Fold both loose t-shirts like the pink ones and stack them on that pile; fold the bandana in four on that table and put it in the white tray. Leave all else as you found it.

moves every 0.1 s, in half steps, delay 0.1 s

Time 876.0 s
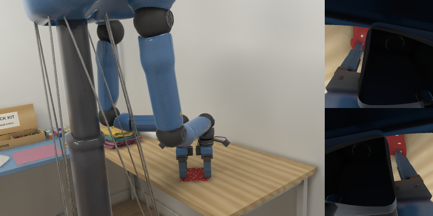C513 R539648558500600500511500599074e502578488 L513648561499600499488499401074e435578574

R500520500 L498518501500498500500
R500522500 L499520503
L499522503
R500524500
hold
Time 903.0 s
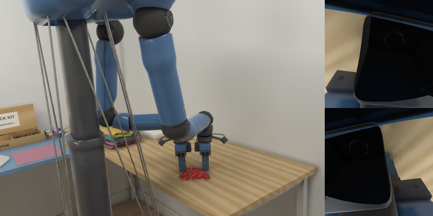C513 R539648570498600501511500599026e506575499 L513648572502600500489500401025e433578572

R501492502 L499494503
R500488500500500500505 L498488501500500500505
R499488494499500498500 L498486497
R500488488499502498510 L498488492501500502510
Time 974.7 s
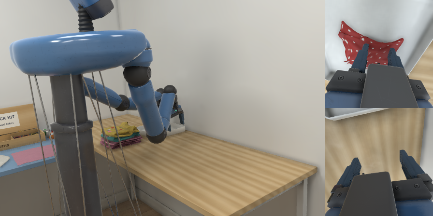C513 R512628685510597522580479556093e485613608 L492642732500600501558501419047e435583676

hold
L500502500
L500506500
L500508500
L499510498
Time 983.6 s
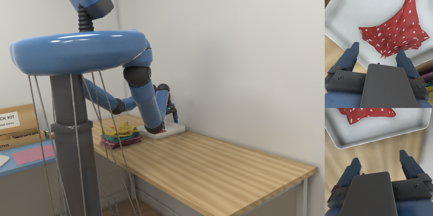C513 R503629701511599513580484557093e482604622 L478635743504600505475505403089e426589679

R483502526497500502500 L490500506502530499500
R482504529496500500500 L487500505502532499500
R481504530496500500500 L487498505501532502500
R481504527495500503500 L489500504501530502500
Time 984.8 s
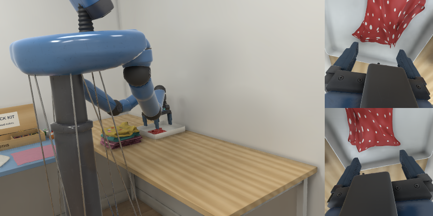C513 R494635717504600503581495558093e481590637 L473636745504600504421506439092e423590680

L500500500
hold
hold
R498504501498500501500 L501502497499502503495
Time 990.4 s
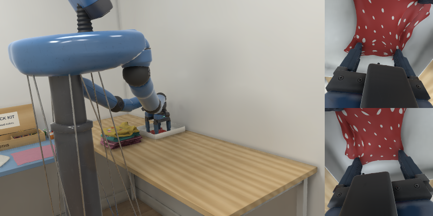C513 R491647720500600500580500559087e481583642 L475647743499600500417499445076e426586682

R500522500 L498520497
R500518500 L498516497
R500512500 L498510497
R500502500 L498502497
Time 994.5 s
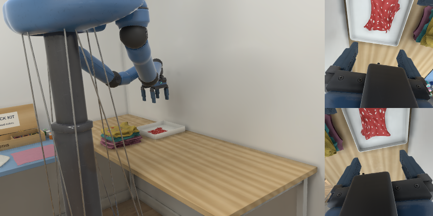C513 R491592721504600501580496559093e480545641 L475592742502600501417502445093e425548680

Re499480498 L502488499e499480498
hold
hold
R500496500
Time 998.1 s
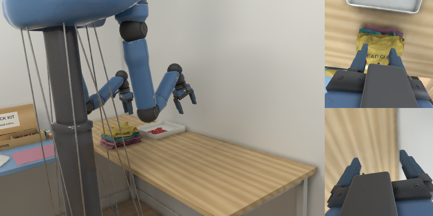C513 R530594652527593525576463553093e478578579 L441606702508599511554505416050e391578638

R508502486499500498500 L494506494499492498500
hold
hold
R500498500
hold
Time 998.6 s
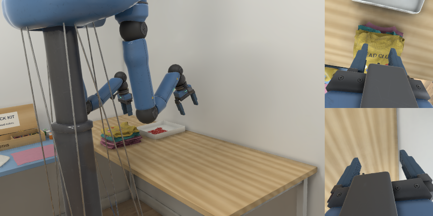C513 R531594649529593524576463553093e477579576 L440607701509599511558504419050e389578636

L499502498500500500505
L497508499498500504500
L497516499496500505514
L497526502492500507500
L495532503491500508508
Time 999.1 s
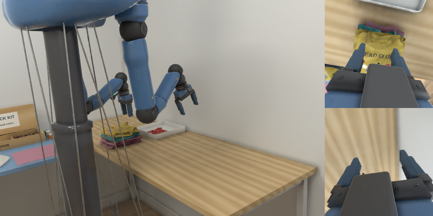C513 R531594649529593524576462553093e477579576 L440609701507599509558503419064e390578636

L494530501491500508500
L493526500492500507503
L496518500493500504500
R499500498 L498512501495500503500
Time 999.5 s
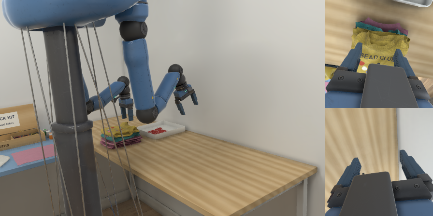C513 R531594649529593524576463553093e477579576 L438615702501600502558501419075e391577639

hold
hold
hold
L499502498
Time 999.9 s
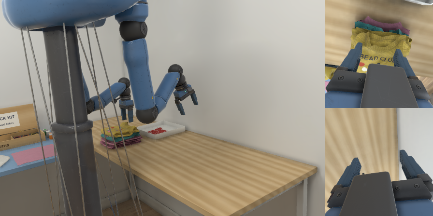C513 R531594649529593524576463553093e477579576 L438617702500600500558500419075e392577640

L499506498
L500508500
L500508500
L500510500
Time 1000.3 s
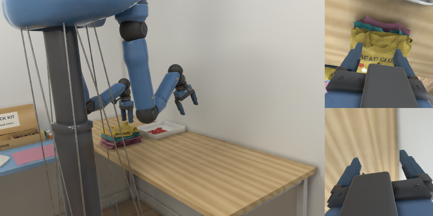C513 R531594649529593524576463553093e477579576 L438618702500600500558500419075e391577639

L500510500
L500510500
L500512500
L498512501
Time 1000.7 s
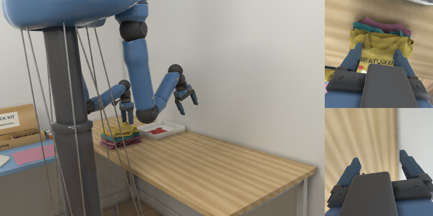C513 R531594649529593524576463553093e477579576 L438621702500600500558500419075e391577639

L498510501
L500510500
L500510500
L499510498
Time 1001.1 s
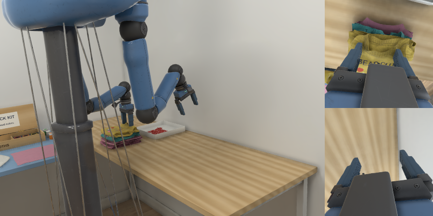C513 R531594649529593524576463553093e477579576 L438623702500600500558500419075e391577639

L499510498
L500510500
L500510500
L500512500
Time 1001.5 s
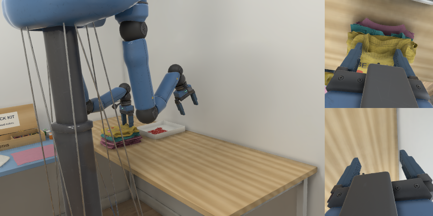C513 R531594649529593524576463553093e477579576 L438626702500600500558500419075e391578638

L500512500
L500510500
L500510500
L499510498
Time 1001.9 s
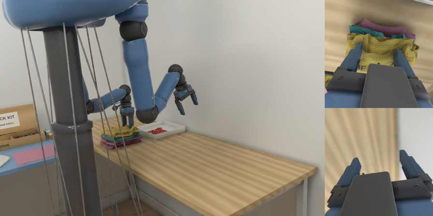C513 R531594649529593524576463553093e477579576 L438628702500600500558500419075e391578638

L499508498
hold
L500502500
hold
hold
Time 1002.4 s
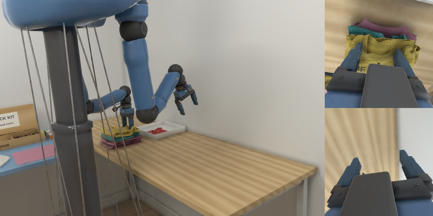C513 R531594649529593524576463553093e477579576 L438630702500600500558500419075e390578638

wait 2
L500498500
L500486500
L500468500502500499503
L500452500502498499500
L500440500502494496507
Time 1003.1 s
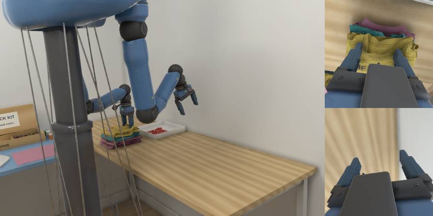C513 R531594649529593524576463553093e477579576 L438626702500600501558500419075e390578638

L503438498505486492500
L508442493508478490505
L513446490510474489500
L513450487510474489504
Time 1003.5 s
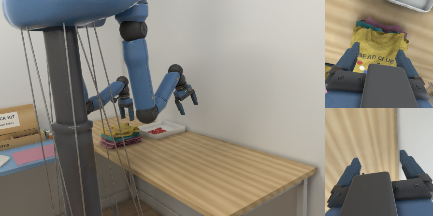C513 R531594649529593524576463553093e477579576 L439613701505600505566501425087e390578637

L514454485510474489500
L516460484510474489500
L516466484510474489500
L516472484508474490500
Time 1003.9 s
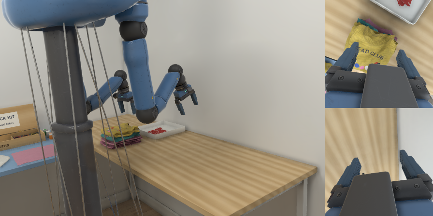C513 R531594649529593524576463553093e477579576 L442603698511598515580500440091e389578634

L517476481506474490500
L517478481505474488500
L516478479506474487500
L516478479506474487500
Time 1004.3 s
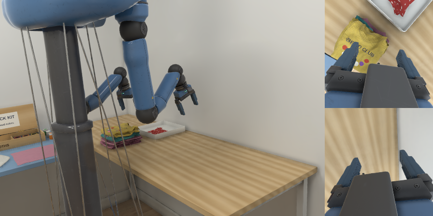C513 R531594649529593524576463553093e477579576 L446597694515596523590496458091e387579631

L516480476505474488500
L517480474505474488500
L517480474506474490500
L519482473506474490500
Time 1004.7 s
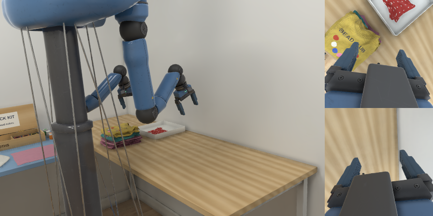C513 R531594649529593524576463553093e477579576 L449592689518593530597489477091e385579628

L519484473505474488500
L518486471505474488500
L518488468505474488500
L520488467505474488500
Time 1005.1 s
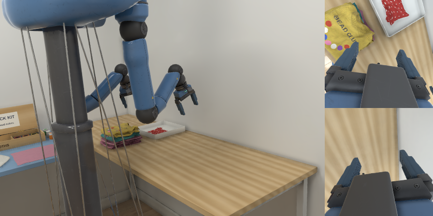C513 R531594649529593524576463553093e477579576 L453589683519590538598481496091e384579626

L520490467505474488500
L520492467505474488500
L518494468506476490500
L516496472504480491500
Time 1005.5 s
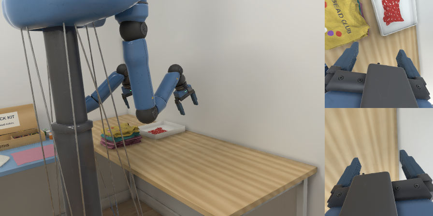C513 R531594649529593524576463553093e477579576 L458587675519587546595472515091e384579625

L513498478503484494500
L508498486502490496500
L504500491501496497500
L501500497
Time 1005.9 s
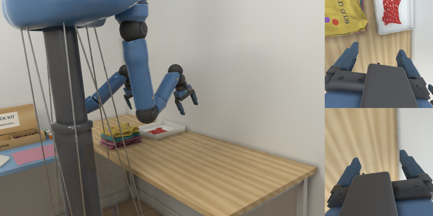C513 R531594649529593524576463553093e477579576 L461586670517585550591466526091e385579625

hold
hold
hold
hold
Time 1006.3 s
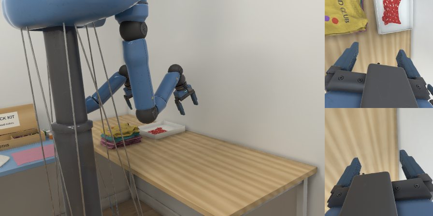C513 R531594649529593524576462553093e477579576 L461586670517585550590466526091e385579625

hold
hold
hold
hold
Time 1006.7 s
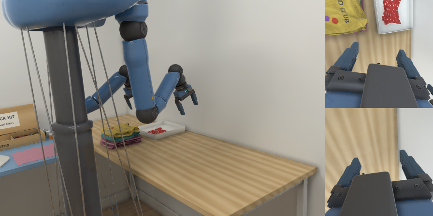C513 R531594649529593524576463553093e477579576 L461586670517585550590466526091e385579625

hold
hold
hold
hold
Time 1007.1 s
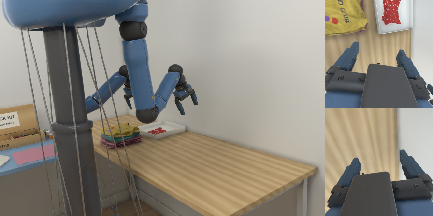C513 R531594649529593524576463553093e477579576 L461586670517585550590466526091e385579625

done
